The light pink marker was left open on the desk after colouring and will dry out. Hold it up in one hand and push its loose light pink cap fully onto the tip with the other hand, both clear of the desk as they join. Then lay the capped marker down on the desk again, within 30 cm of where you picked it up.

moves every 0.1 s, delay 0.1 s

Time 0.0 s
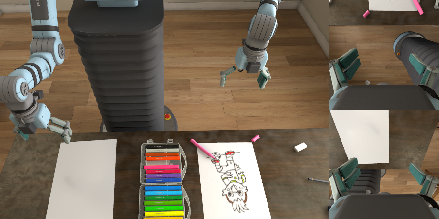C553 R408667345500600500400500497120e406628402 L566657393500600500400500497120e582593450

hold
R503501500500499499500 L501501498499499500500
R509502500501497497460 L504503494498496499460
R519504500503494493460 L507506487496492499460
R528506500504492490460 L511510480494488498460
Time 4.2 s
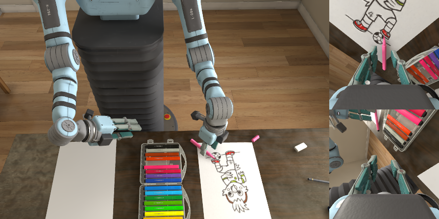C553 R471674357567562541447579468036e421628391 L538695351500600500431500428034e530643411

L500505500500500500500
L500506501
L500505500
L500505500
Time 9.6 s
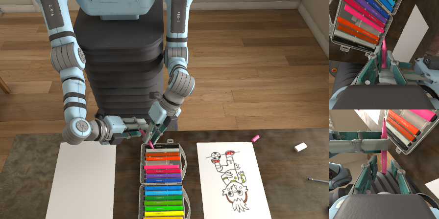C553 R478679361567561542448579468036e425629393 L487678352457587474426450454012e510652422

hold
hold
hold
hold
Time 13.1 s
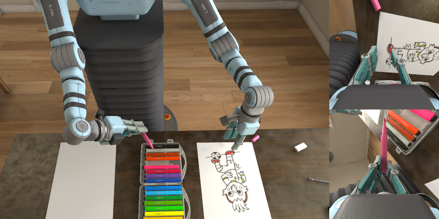C553 R478680361567561542448579468011e425629393 L565692358491599495524497403036e553635418

L538501514503481495500
L536501514503482495500
L533500514503484496500
L527499512502486497500
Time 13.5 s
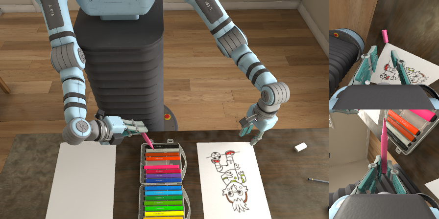C553 R478680361567561542448579468011e425629393 L581693364497600499550500413036e558631419

L518499509501490497500
L509499505501495498500
L504499502
hold
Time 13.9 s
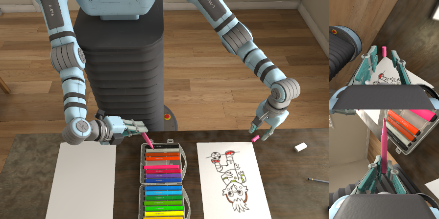C553 R478680361567561542448579468011e425629393 L588692367500600500560500420036e560629420

L500500500
hold
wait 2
L499503500500499500500
L499507500500499500490
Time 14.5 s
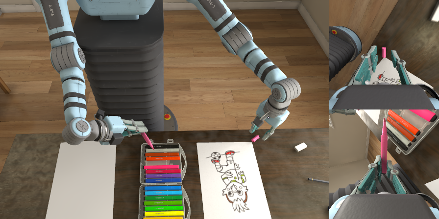C553 R478680361567561542448579468011e425629393 L588693367500600500560500420036e560629420

L499511500
L499513501
L500511501
L500509500
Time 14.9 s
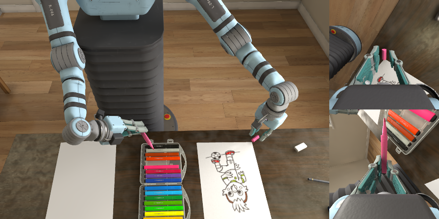C553 R478680361567561542448579468011e425629393 L588697367500600500561501420026e558630418

L500506499
L500504500
hold
hold
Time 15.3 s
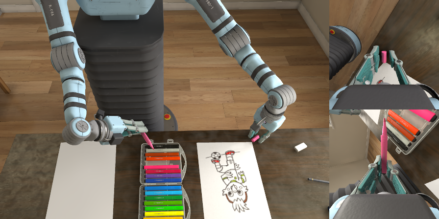C553 R478680361567561542448579468011e425629393 L588700367500600500561500420026e558630417

L500500500500499500474
hold
L500500500500500500500
hold
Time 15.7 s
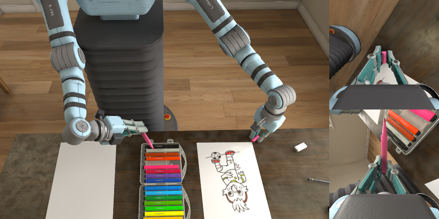C553 R478680361567561542448579468011e425629393 L588700367500600500561500421012e558630417

hold
hold
hold
L500496500
L499491500
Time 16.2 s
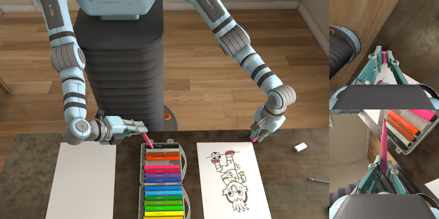C553 R478680361567561542448579468011e425629393 L588699367500600500561500421012e558630418

L498484499500501500500
L495481497499503501500
L485484491498509503500
L472489485497516504500
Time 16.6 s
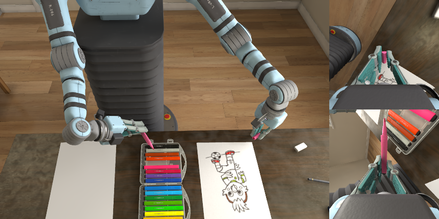C553 R478679361567561542448579468011e425629393 L585692365499600498556499417012e559630420

L462495478496522505500
L454498474494526505500
L451498474493527505500
L449496475492528505500
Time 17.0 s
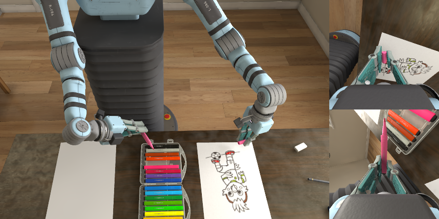C553 R478680361567561542448579468011e425629393 L566691355491599493523495403012e552634416

L450494477491528506500
L449492478491528505500
L449489479490527505500
L449487480489527504500
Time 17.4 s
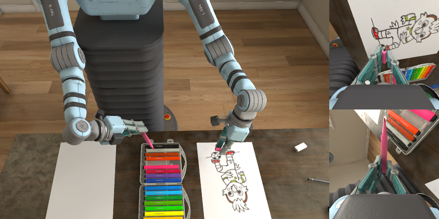C553 R478680361567561542448579468011e425629393 L545687346481597486484482403012e543638412

L449486481489527504500
L449484483488527504500
L448482485487527503500
L450481487487526503500
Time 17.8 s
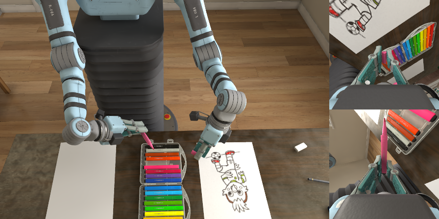C553 R478680361567561542448579468011e425629393 L523681339470593479449466421012e533640409

L451479489487525503500
L455481491487523502500
L462489493489518502500
L471499496493512502500
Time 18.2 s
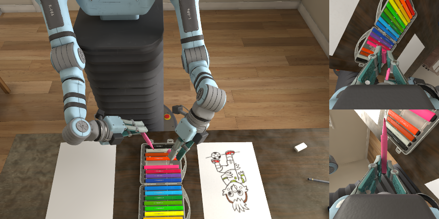C553 R478680361567561542448579468011e425629393 L504674335460588475428452449012e523641407

L480507499496506501500
L487511501
L493510501
L496507501
